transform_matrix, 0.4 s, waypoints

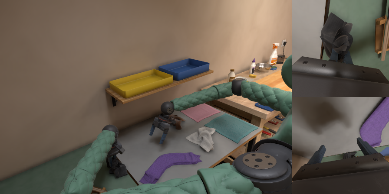R 760 87 78, 1 47 -88, -100 3 0, 100. L 762 403 52, 0 8 -100, -4 100 8, 14. Camera -48 678 856, 75 -50 -43, -58 -82 -6
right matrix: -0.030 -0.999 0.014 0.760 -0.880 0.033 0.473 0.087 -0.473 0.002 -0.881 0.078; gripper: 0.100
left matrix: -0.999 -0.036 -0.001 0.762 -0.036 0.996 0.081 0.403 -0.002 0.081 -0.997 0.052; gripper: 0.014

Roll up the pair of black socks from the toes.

right matrix: -0.031 -0.999 0.014 0.760 -0.880 0.034 0.474 0.086 -0.474 0.002 -0.880 0.079
left matrix: -0.999 -0.037 0.000 0.762 -0.037 0.996 0.081 0.401 -0.003 0.081 -0.997 0.053; gripper: 0.007
